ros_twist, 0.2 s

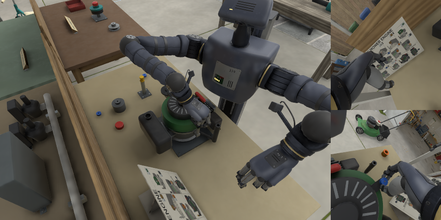R 379 31 957, 0 -1 -100, -18 98 -1, 19, tips 15 30 124, 24 64 125, 6 64 125, -10 41 57, -22 41 53. L 521 300 1072, 0 0 -100, -91 42 0, 58, tips 15 -10 125, 24 -83 126, 6 -83 125, -10 -40 66, -22 -39 60. Base. Camera 837 272 1639, -47 -44 -76, -65 76 -4

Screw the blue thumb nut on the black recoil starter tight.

right_twist: {linear: {x: 0.000, y: 0.000, z: 0.000}, angular: {x: -0.01, y: 0.00, z: -1.53}}
right_gripper: {position: 0.004}
right_thumb: {thumb_x: 0.000, thumb_y: 0.000, thumb_z: 0.000}
right_index: {index_x: 0.000, index_y: 0.000, index_z: 0.000}
right_middle: {middle_x: 0.000, middle_y: 0.000, middle_z: 0.000}
right_ring: {ring_x: 0.000, ring_y: 0.004, ring_z: -0.006}
right_little: {little_x: -0.001, little_y: 0.004, little_z: -0.006}
left_twist: {linear: {x: 0.000, y: 0.000, z: 0.000}, angular: {x: 0.00, y: 0.00, z: 0.00}}
left_gripper: {position: 0.058}
left_thumb: {thumb_x: 0.000, thumb_y: 0.000, thumb_z: 0.000}
left_index: {index_x: 0.000, index_y: 0.000, index_z: 0.000}
left_middle: {middle_x: 0.000, middle_y: 0.000, middle_z: 0.000}
left_ring: {ring_x: 0.000, ring_y: 0.000, ring_z: 0.000}
left_little: {little_x: 0.000, little_y: 0.000, little_z: 0.000}
cmd_vel: {linear: {x: 0.000, y: 0.000}, angular: {z: 0.00}}
